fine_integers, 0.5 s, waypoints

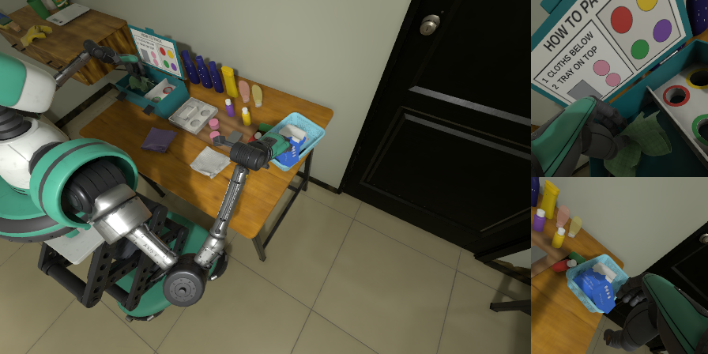R 423 -464 903, 15 0 -99, 99 0 15, 55, tips 15 11 124, 21 82 125, 4 82 125, -12 82 122, -27 85 109. L 620 366 807, 0 1 -100, -100 7 0, 1, tips 17 -38 124, 26 -53 125, 5 -54 126, -12 -48 122, -28 -49 110. Base. Camera 39 -700 1528, 42 30 -86, 48 -88 -7
42285,-46412,90314,21412,21490,1641,5533,1517,1146,12428,2093,8150,12529,386,8208,12549,-1247,8212,12176,-2733,8450,10941,62025,36647,80738,-21391,22932,95,78,1726,-3781,12439,2642,-5338,12539,487,-5380,12611,-1240,-4808,12212,-2795,-4885,10958,0,0,0

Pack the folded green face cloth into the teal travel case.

42190,-46384,90381,21412,21489,1643,5616,1538,1093,12424,2089,8124,12540,383,8204,12553,-1245,8228,12178,-2727,8415,10913,62025,36647,79338,-21394,22937,98,0,1955,-7204,10705,1990,-3754,11650,499,-4192,12015,-1227,-4738,12181,-2790,-4880,10958,1,0,0
